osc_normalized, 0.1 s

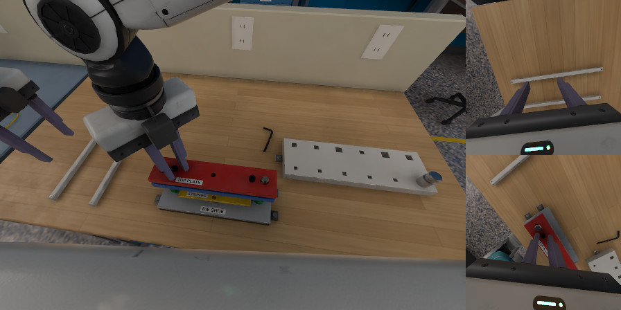R 314 123 136, 0 0 -100, 68 -73 0, 22. L 400 461 88, 0 0 -100, 99 -10 0, 73. Camera 141 3 449, 56 2 -83, 4 -100 0

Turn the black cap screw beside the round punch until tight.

[0.005, -0.005, -0.001, -0.002, 0.000, 0.342, 0.58, 0.000, 0.000, 0.000, 0.000, 0.000, 0.000, -0.14]
